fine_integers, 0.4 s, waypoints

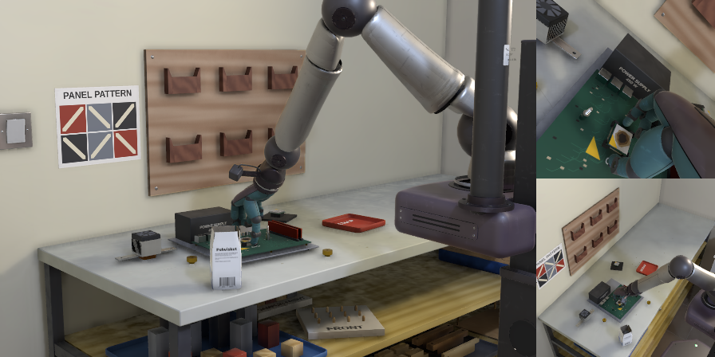R 525 245 35, 0 0 -100, 100 3 0, 27, tips 15 18 124, 15 76 125, 6 43 75, -10 40 67, -22 40 59. Base. Camera -819 1132 445, 81 -57 -17, -58 -82 0
52508,24516,3529,21841,22500,13,2705,1494,1761,12404,1542,7601,12517,608,4331,7457,-979,4017,6653,-2177,3961,5930,0,0,0

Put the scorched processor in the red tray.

52518,24516,3524,21836,22502,16,2023,1494,2261,12404,1542,7201,12517,606,4333,7469,-980,4021,6668,-2131,3956,5865,-10,12,6
